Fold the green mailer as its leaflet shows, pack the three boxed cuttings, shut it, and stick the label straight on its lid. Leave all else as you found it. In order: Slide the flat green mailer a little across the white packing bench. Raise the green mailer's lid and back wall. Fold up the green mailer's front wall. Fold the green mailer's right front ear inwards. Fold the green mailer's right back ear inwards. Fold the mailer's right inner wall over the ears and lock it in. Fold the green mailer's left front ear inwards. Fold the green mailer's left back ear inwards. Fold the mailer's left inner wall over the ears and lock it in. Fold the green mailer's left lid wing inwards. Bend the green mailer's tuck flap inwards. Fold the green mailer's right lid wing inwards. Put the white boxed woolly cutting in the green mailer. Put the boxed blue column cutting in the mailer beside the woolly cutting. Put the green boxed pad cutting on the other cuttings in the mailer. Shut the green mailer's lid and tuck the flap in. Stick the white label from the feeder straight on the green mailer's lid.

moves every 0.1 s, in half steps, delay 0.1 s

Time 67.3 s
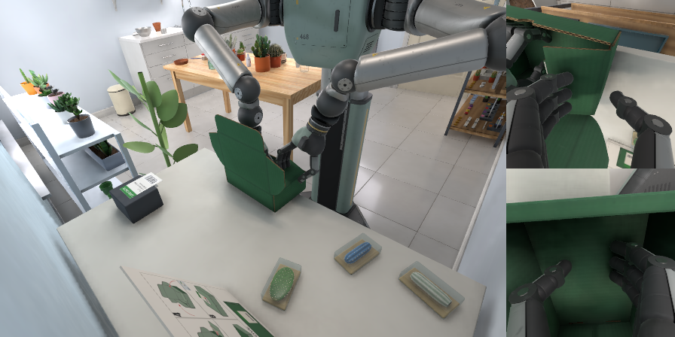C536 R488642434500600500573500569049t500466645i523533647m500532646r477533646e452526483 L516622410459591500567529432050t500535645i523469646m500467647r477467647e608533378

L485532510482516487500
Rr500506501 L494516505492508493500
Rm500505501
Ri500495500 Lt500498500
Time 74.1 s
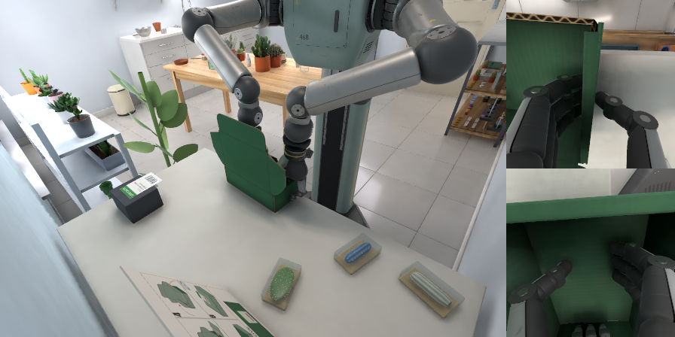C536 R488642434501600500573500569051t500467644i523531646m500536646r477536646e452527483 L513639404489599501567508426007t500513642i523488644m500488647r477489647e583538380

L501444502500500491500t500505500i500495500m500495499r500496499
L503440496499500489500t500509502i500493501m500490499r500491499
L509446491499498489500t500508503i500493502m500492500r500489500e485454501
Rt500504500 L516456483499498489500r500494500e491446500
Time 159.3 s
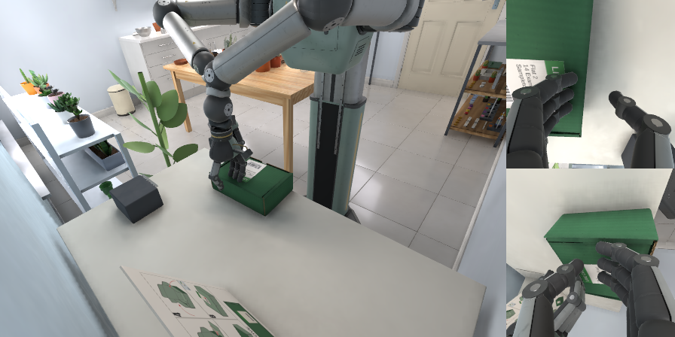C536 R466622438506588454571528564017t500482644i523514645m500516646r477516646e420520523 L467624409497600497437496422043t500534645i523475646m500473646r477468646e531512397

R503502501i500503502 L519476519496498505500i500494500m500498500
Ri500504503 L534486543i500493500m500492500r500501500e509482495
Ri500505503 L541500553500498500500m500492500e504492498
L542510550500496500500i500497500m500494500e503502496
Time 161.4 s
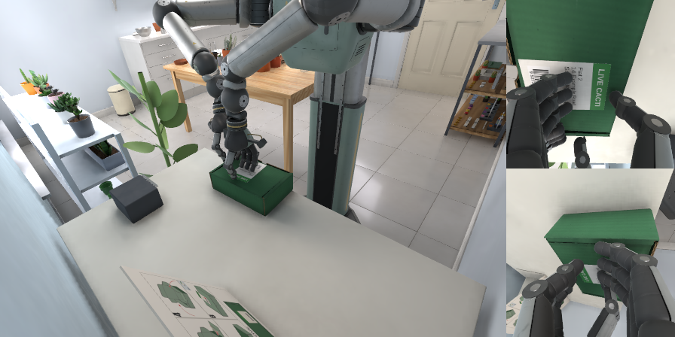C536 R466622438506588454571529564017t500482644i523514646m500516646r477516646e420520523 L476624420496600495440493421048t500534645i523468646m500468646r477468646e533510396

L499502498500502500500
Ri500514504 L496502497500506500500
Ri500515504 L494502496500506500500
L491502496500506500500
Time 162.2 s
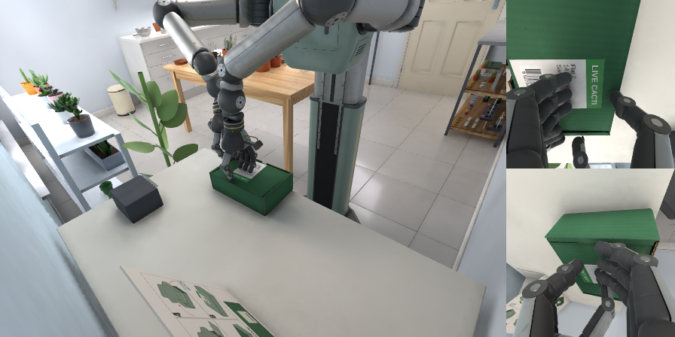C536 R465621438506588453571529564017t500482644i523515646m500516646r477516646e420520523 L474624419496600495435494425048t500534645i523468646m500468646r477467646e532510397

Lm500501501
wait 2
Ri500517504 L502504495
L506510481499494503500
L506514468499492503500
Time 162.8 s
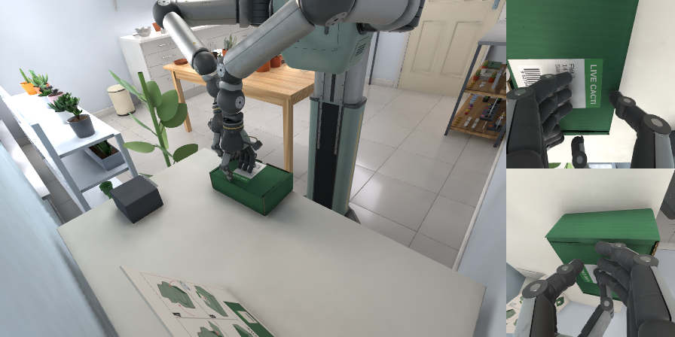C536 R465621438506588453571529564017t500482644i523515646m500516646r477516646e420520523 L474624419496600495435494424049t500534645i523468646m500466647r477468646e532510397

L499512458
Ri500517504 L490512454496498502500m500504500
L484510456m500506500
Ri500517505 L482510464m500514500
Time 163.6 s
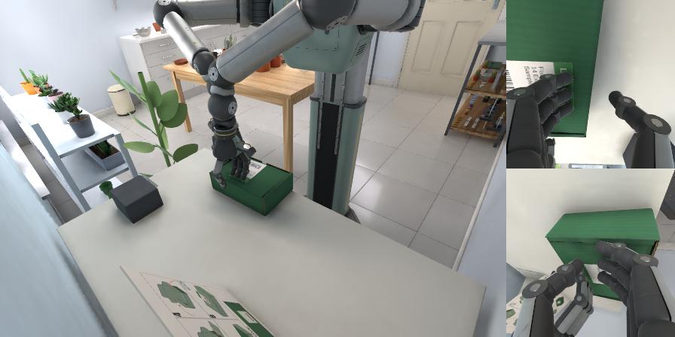C536 R465621438505588453571529564017t500482644i523516647m500516646r477516646e420520523 L469624411496600495438494422045t500534645i523469646m500470646r477469646e532512396

L525510539m500504500r500497501
L534512541i500496502m500498501
L540512542i500493502m500495501r500494502
L540512542i500491502m500493501r500493502
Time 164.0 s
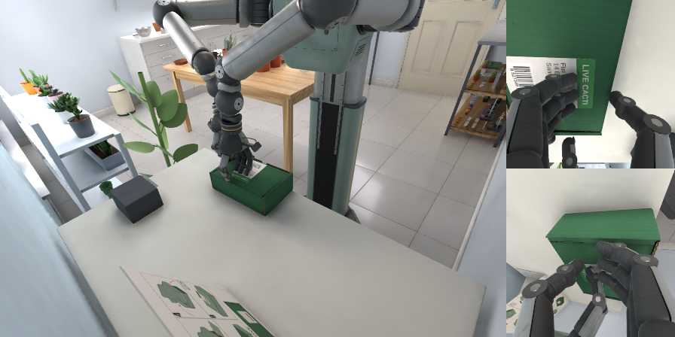C536 R465621438506588453571529564017t500482644i523516647m500516646r477516646e420520523 L473624418495600495438493422038t500534645i523475645m500478646r477473645e532511396

L536512544i500489502m500491501r500492502
L534514543i500488502m500490502r500491502
L533514542i500487502m500490502r500490502
Ri500518504 L530514532i500487502m500490502r500489502
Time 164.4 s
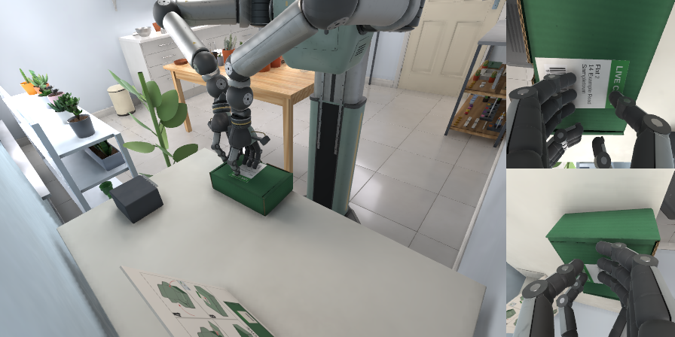C536 R465621438505588453571529564017t500482644i523516647m500516646r477516646e420520523 L480625427495600494438492422042t500534645i523472645m500474646r477472646e533511395

L529514517i500488502m500489502
L526514502i500488503m500489502r500490502
L521514489m500490502r500490502
L513514477m500491501
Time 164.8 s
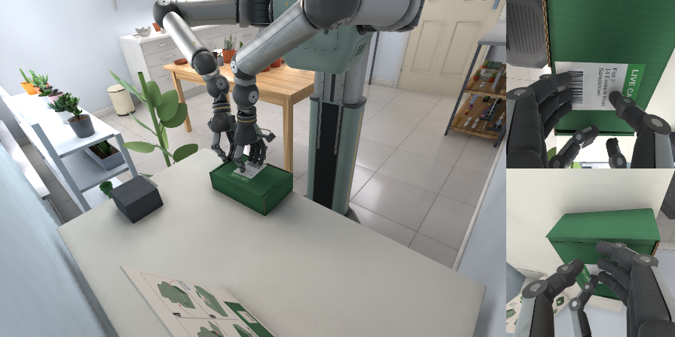C536 R465621438506588453571529564017t500482644i523516647m500516646r477516646e420520523 L483625429495600495438493422047t500534645i523467646m500469647r477467647e533511395

L499514467r500495501
L485514458i500495501
L477512451i500500501m500501500r500503500
L475512452i500509501m500505500r500507500
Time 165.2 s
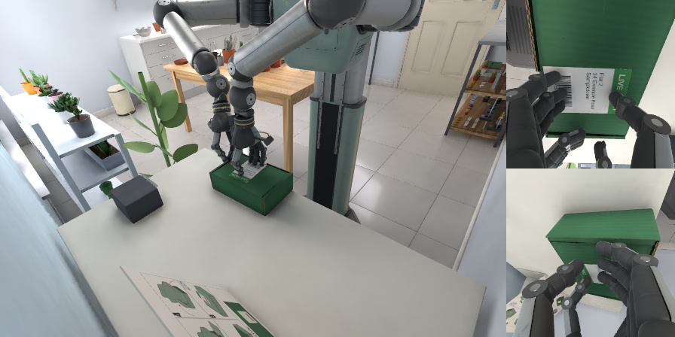C536 R465621438505588453571530564017t500482644i523516647m500516646r477516646e420520523 L481624424496600496438495422054t500534645i523452647m500461647r477456648e535512393

L486512469i500514500m500507499r500510500
Li500518500m500507499r500511500
Li500521499r500512499
Li500522499m500501500r500513499
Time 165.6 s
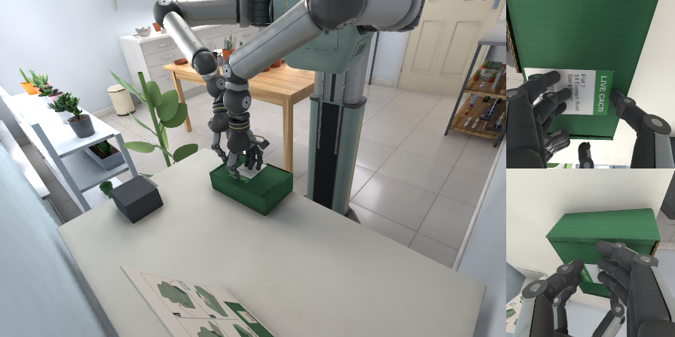C536 R465621438505588453571530564017t500482644i523516647m500516646r477516646e420520523 L479624420497600497438496422048t500534645i523454647m500468646r477461647e535512393

L500512491i500524498r500510499
R506504504t500498500i500521503m500502500r500503500 L499508489t500505500i500522498m500495500r500498500
R504484507t500494500i500526502m500506500r500506500 L504484487t500508500i500520498m500492500r500490500
R501460515t500491500i500530501m500509500r500509500e499470525 L514458484t500511500i500508499m500489500r500486500
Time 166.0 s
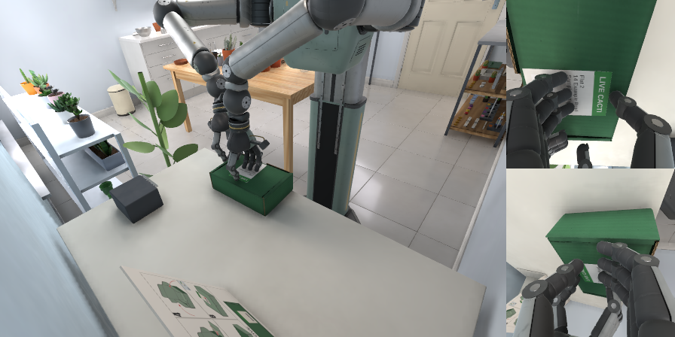C536 R465621438506588454571529564019t500481644i523520647m500517646r477517646e420520523 L479624419497600496438495422052t500536645i523468646m500466646r477469647e535512393

R495436530t500489500i500526498m500511500r500511500e500458547 L535432475t500512500i500486501m500488500r500485500
R488420547t500488500i500502498m500512500r500512500e502458573 L556422464t500512500i500479501m500488500r500487500
R479424560t500488500i500494498m500512500r500512500 L570430453t500511500i500479501m500489500r500489500
R474436567t500489500m500510500r500510500e509502614 L576444443t500508500i500487500m500493500e583454464
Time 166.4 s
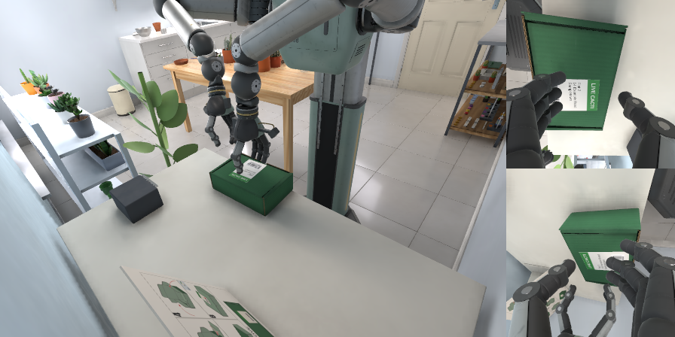C536 R463607446506588453571529564043t500469645i523544647m500530647r477530646e420512533 L487610412495600494438492422078t500548645i523457647m500452647r477452647e545502388

R468448573 L578456437e590464465
R466456574 L577462440e590474469
R475466560 L566472453499500498500
R483476545 L548482466
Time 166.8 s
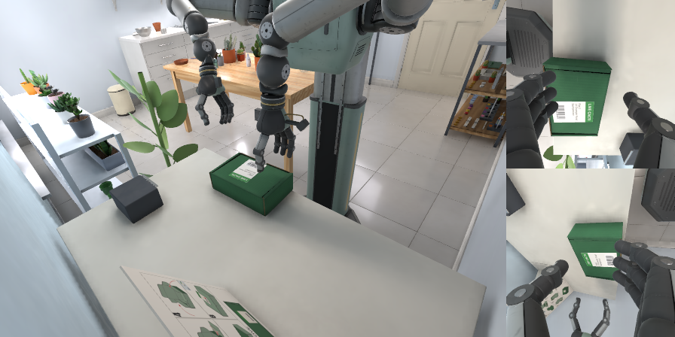C536 R455596461506588453571529564059t500461645i523539646m500538647r477538646e424514560 L503601400494600495438492422089t500554645i523448647m500447647r477448647e565494380

R490488523 L526492480
hold
hold
hold
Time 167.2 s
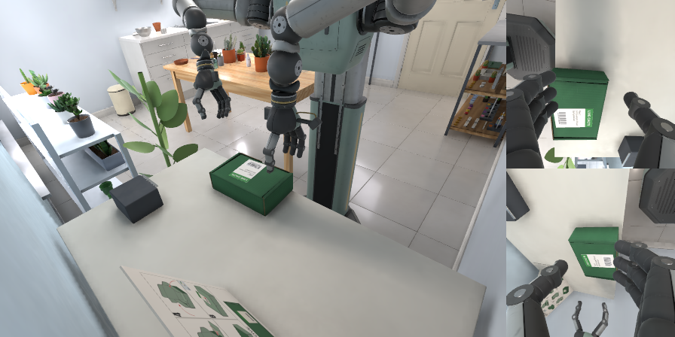C536 R453594466506588454571529564060t500460645i523539646m500538647r477538646e427516569 L508599396495600494438492422089t500554645i523448647m500447647r477448647e572492378

hold
R505498502
R506498504
R506496504 L503498501
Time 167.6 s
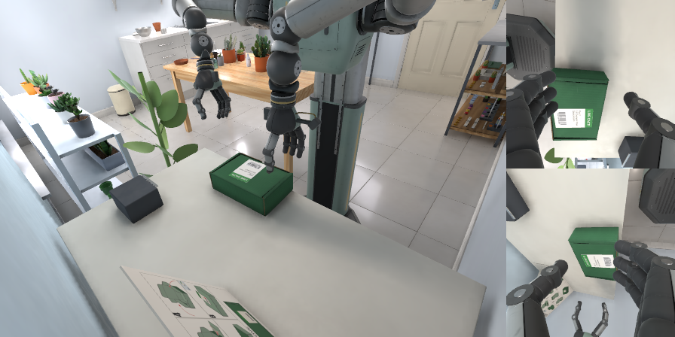C536 R454594466506588454571529564060t500460645i523539646m500538647r477538646e427516569 L508599396495600494438492422089t500554645i523448647m500447647r477448647e572492378

R504496503
hold
hold
hold
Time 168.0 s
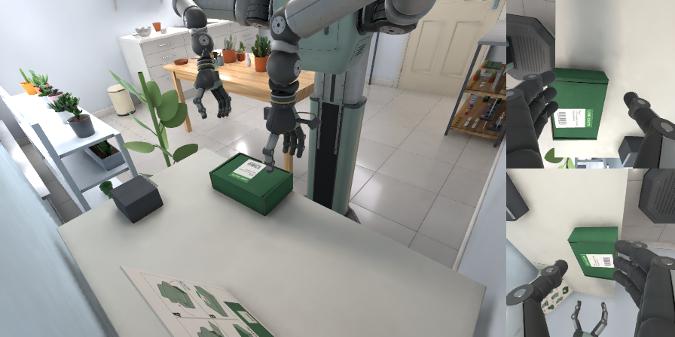C536 R454593466506588454571529564060t500460645i523539646m500538647r477538646e427516569 L508599396495600494438492422089t500554645i523448647m500447647r477448647e572492378

hold
hold
hold
hold
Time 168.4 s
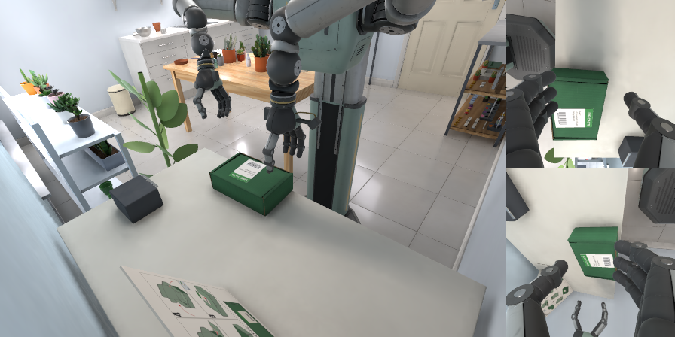C536 R454593466506588454571529564060t500460645i523539646m500538647r477538646e427516569 L508599396495600494438492422089t500554645i523448647m500447647r477448647e572492378

hold
hold
hold
hold
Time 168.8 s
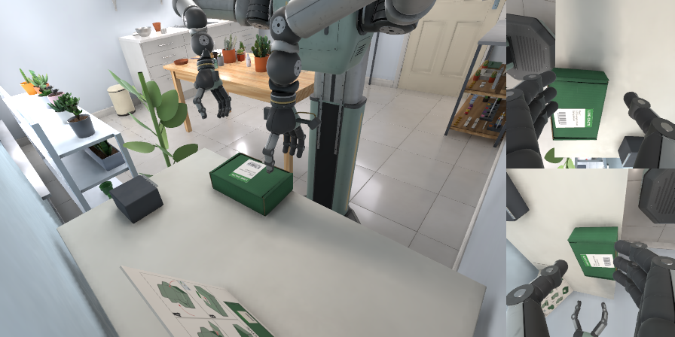C536 R454593466506588454571529564060t500460645i523539646m500538647r477538646e427516569 L508599396495600494438492422089t500554645i523448647m500447647r477448647e572492378

done
